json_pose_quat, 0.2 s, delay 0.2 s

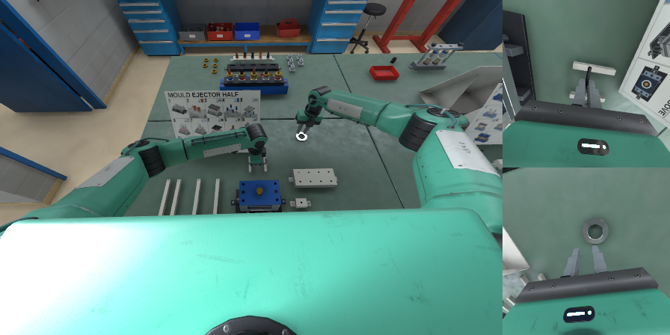R 697 -281 76, -1 9 -100, -1 -100 -9, 24. L 531 -33 48, 3 0 -100, 100 0 3, 6. Base. Head -2 61. Camera 123 -5 745, 48 -1 -88, -3 -100 0
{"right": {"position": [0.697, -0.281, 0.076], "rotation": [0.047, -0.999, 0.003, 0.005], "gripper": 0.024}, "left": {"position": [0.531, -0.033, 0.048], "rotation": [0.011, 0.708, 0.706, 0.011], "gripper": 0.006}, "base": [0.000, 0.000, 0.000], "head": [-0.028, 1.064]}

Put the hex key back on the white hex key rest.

{"right": {"position": [0.716, -0.300, 0.047], "rotation": [0.003, -1.000, 0.003, 0.000]}, "left": {"position": [0.530, -0.033, 0.038], "rotation": [0.010, 0.707, 0.707, 0.013], "gripper": 0.000}}
